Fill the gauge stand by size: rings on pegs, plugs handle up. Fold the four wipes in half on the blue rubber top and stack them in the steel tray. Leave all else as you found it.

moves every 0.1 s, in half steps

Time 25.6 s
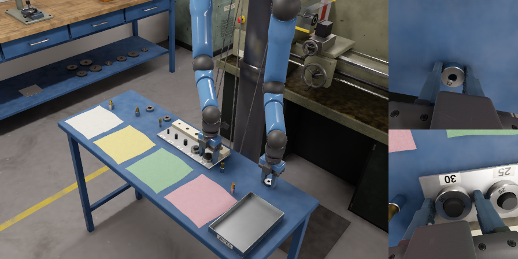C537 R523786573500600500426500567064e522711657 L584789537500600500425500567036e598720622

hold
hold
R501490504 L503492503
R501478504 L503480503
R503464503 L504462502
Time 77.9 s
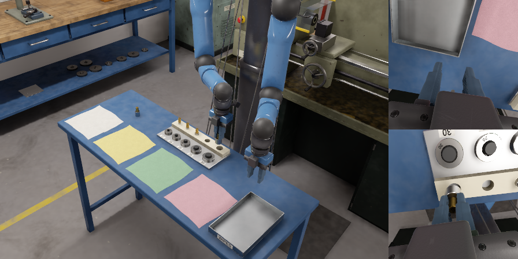C537 R534764584500600500425500566013e524715668 L564759515500600500425500566036e591715596

R505508506
R508514506
R511520509
R512522511500500500500 L504500502
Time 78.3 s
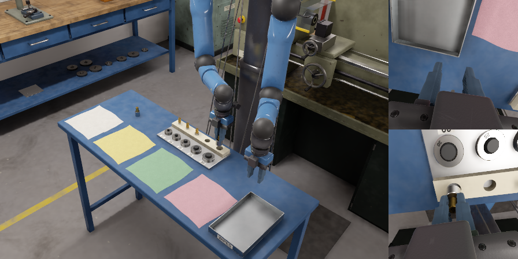C537 R535768585500600500425500566013e524715669 L564759515500600500425500566036e591715596

R511524512
R509522511
R507516508
R505512503
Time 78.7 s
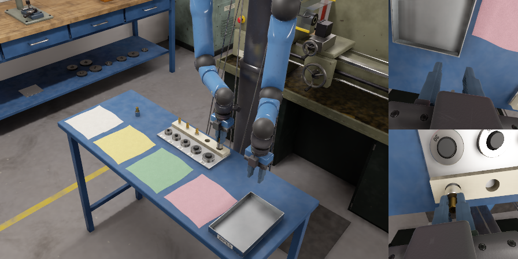C537 R536772586500600500425500566013e525716670 L564759514500600500425500566036e591715596

R505512503
R504512505
R503512503
R503512503
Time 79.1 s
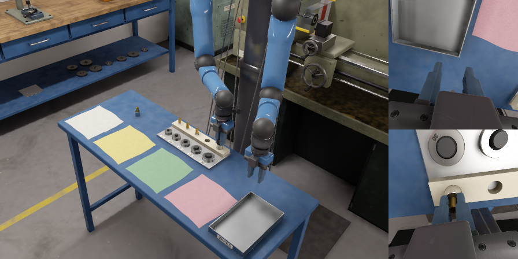C537 R537775586500600500425500566013e525716670 L564759514500600500425500566036e591715596

R503512503
R503514503
R503516503
R503516503
